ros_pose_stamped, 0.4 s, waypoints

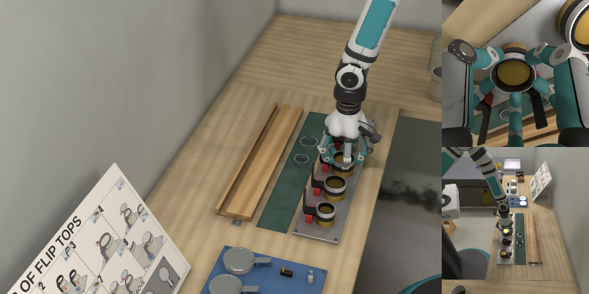R 446 -120 855, 1 0 -100, 94 -33 1, 51, tips 0 -36 146, 31 -10 146, 18 25 145, -19 27 146, -35 -11 146. Camera 691 1138 1834, 4 -80 -60, -100 -2 -4
pose: {position: {x: 0.4462, y: -0.1200, z: 0.8553}, orientation: {x: 0.817, y: 0.577, z: 0.002, w: 0.004}}
gripper: {position: 0.0510}
thumb: {thumb_x: 0.0000, thumb_y: -0.0357, thumb_z: 0.1463}
index: {index_x: 0.0307, index_y: -0.0098, index_z: 0.1459}
middle: {middle_x: 0.0181, middle_y: 0.0255, middle_z: 0.1446}
ring: {ring_x: -0.0193, ring_y: 0.0275, ring_z: 0.1456}
little: {little_x: -0.0348, little_y: -0.0108, little_z: 0.1464}

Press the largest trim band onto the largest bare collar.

pose: {position: {x: 0.4452, y: -0.1197, z: 0.8424}, orientation: {x: 0.816, y: 0.577, z: 0.002, w: 0.003}}
gripper: {position: 0.0353}
thumb: {thumb_x: 0.0000, thumb_y: -0.0196, thumb_z: 0.1394}
index: {index_x: 0.0097, index_y: -0.0029, index_z: 0.1358}
middle: {middle_x: 0.0073, middle_y: 0.0096, middle_z: 0.1365}
ring: {ring_x: -0.0063, ring_y: 0.0089, ring_z: 0.1360}
little: {little_x: -0.0126, little_y: -0.0037, little_z: 0.1366}
